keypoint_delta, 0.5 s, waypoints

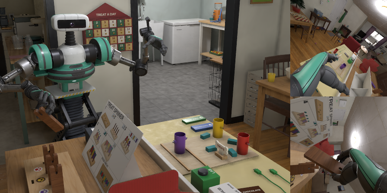R -442 525 1333, 8 46 -89, 89 -43 -14, 38, tips 15 18 124, 24 71 126, 7 71 126, -10 43 56, -22 42 51. L 45 359 1888, -28 37 -88, -96 -13 26, 96, tips 15 12 123, 21 -106 124, 4 -106 125, -13 -107 122, -28 -104 102. Base. Camera 1592, 0 32 95, 100 1 0

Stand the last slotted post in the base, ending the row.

R456626496576403467554434512t504535489i498481495m499483494r500500500l500500500 L500500500500500500500500500 B500500500
